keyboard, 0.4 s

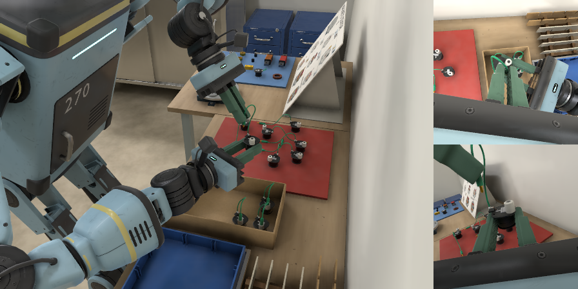R 56 485 645, 75 0 66, 66 -1 -75, 25. L 37 413 657, 48 80 -36, -59 0 -80, 6. Base. Camera 667, -2 60 80, 100 4 0

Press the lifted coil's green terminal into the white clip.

R> x25 L> d12 f9 s17 k2 q2 l2 x6
